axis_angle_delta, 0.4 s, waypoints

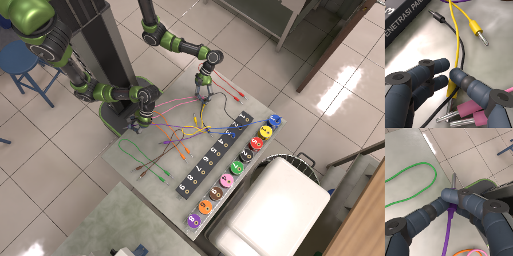R 342 -205 109, -42 -43 -80, -88 41 23, 0, tips 0 -8 143, 12 0 143, -12 14 148. L 505 159 38, 59 -56 -58, -80 -50 -33, 0, tips 0 9 145, 12 -8 147, -12 -7 147. Base. Camera 855 -362 1369, -21 26 -94, 76 65 1

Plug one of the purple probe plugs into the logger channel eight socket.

right position: 3.8 -1.3 -1.9; rotation: 0.78 -0.03 -0.62 32.5; thumb: 0.0 1.7 -0.9; index: 0.0 -0.9 -0.5; middle: 0.0 -2.1 -1.0
left position: -0.1 0.0 -1.3; rotation: 0.47 -0.10 0.88 0.1; thumb: 0.0 -1.5 -0.8; index: 0.0 1.4 -0.6; middle: 0.0 1.3 -0.6
base: 0.0 0.0 0.0
